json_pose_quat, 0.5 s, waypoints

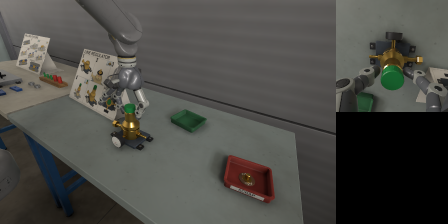R 462 -245 127, 0 0 -100, 31 95 0, 49, tips 0 -38 176, 30 124 157, 0 35 178, -30 123 158. Base. Camera -55 -491 441, 86 16 -49, 21 -98 5
{"arm": {"position": [0.462, -0.245, 0.127], "rotation": [0.002, 0.156, 0.988, 0.001], "gripper": 0.049, "thumb": [0.000, -0.038, 0.176], "index": [0.030, 0.124, 0.157], "middle": [0.000, 0.035, 0.178], "ring": [-0.030, 0.123, 0.158]}, "base": [0.000, 0.000, 0.000]}

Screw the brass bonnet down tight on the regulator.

{"arm": {"rotation": [-0.001, 0.169, 0.986, 0.000], "gripper": 0.040, "thumb": [0.000, -0.030, 0.176], "middle": [0.000, 0.034, 0.178], "ring": [-0.030, 0.125, 0.157]}}
